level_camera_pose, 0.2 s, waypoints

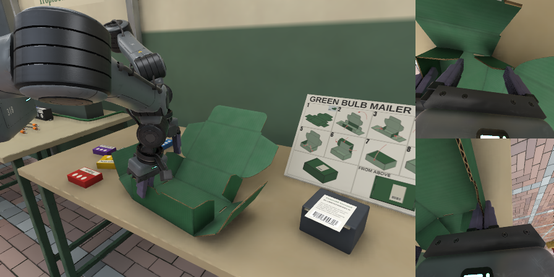R -194 402 619, -26 95 17, -64 -4 -77, 7. L -148 360 768, 2 100 1, 64 -2 77, 90. Base. Camera 458, -1 37 93, 100 3 0
R452601405474595517436496423007 L463590442502600501564498577090 B500500500

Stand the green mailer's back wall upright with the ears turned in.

R451603404474595516436495423000 L458590437500600500564500577090
